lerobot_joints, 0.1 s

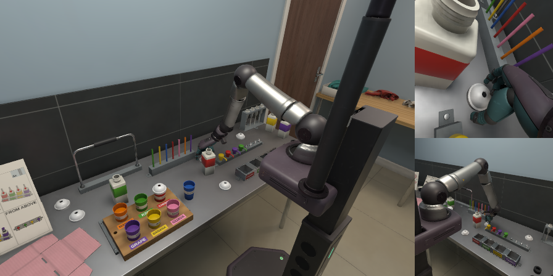R joints -1 72 -11 84 -88 -40 42, 586 46 15, 0 0 -100, 57 82 0, 47, tips 15 5 124, 15 89 125, 6 43 74, -10 41 66, -22 39 59. Torso joints 816. Base. Camera -256 783 828, 64 -57 -52, -64 -77 5
{"j1.pos": -1.2, "j2.pos": 72.3, "j3.pos": -11.0, "j4.pos": 84.2, "j5.pos": -88.5, "j6.pos": -40.1, "j7.pos": 42.1, "grip.pos": 48, "thumb_x.pos": 15.0, "thumb_y.pos": 4.6, "thumb_z.pos": 124.4, "index_x.pos": 14.9, "index_y.pos": 89.0, "index_z.pos": 125.5, "middle_x.pos": 6.0, "middle_y.pos": 43.4, "middle_z.pos": 74.2, "ring_x.pos": -10.0, "ring_y.pos": 40.7, "ring_z.pos": 66.1, "little_x.pos": -21.7, "little_y.pos": 38.8, "little_z.pos": 59.2, "t1.pos": 816.3, "forward.pos": 0.0, "left.pos": 0.0, "turn_left.pos": 0.0}

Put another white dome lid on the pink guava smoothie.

{"j1.pos": -1.2, "j2.pos": 72.2, "j3.pos": -11.0, "j4.pos": 84.2, "j5.pos": -88.5, "j6.pos": -40.1, "j7.pos": 42.0, "grip.pos": 43, "thumb_x.pos": 15.0, "thumb_y.pos": 9.6, "thumb_z.pos": 124.4, "index_x.pos": 14.9, "index_y.pos": 84.0, "index_z.pos": 125.5, "middle_x.pos": 6.0, "middle_y.pos": 43.5, "middle_z.pos": 74.3, "ring_x.pos": -10.1, "ring_y.pos": 40.7, "ring_z.pos": 66.2, "little_x.pos": -21.5, "little_y.pos": 38.8, "little_z.pos": 59.3, "t1.pos": 816.3, "forward.pos": -0.1, "left.pos": 0.1, "turn_left.pos": 0.0}
